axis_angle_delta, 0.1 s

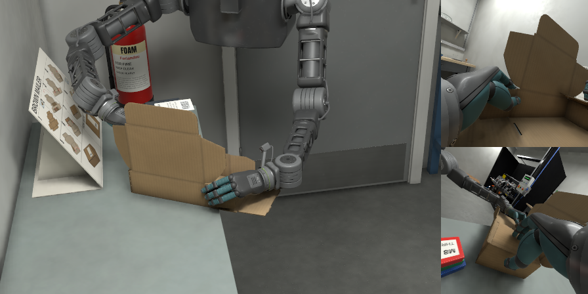R 632 -87 904, 8 36 -93, 21 91 37, 56, tips 15 11 124, 21 83 125, 4 82 125, -13 84 122. L 738 123 868, 25 -89 -38, -85 -1 -53, 0, tips 18 -43 123, 22 -57 126, 4 -49 125, -13 -47 122. Base. Camera 2157 675 1897, -81 -29 -51, -31 95 -5

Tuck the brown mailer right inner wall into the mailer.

right position: 0.1 0.2 -1.0; rotation: -0.71 0.03 0.71 2.1; gripper: 4.8; thumb: 0.0 0.4 0.0; index: 0.0 -0.5 0.0; middle: 0.0 -0.5 0.0; ring: 0.0 -0.4 0.0
left position: -0.2 0.0 -0.7; rotation: 0.71 -0.44 0.55 0.2; thumb: -0.7 -3.0 -1.8; index: -0.4 3.2 -1.8; middle: 0.1 1.3 -0.8; ring: 0.0 0.0 0.0
base: 0.0 0.0 0.0
